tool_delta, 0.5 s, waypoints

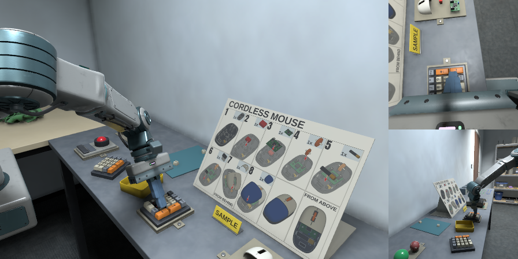R -90 453 601, 31 88 -36, -76 1 -65, 0. Camera 505, 0 38 93, 100 1 0

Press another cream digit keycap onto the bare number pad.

R498470467504498490523
